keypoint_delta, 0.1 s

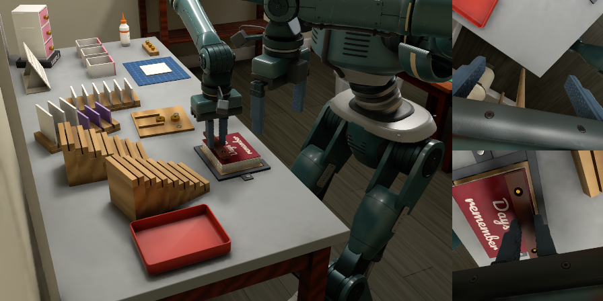R -22 605 1079, -1 100 1, -92 0 -39, 19. L 98 424 851, 0 100 -1, 67 1 74, 110. Base. Camera 1464, 0 51 86, 100 0 0

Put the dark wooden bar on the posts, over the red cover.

R500506500491500496509500504 L500500500 B500500500
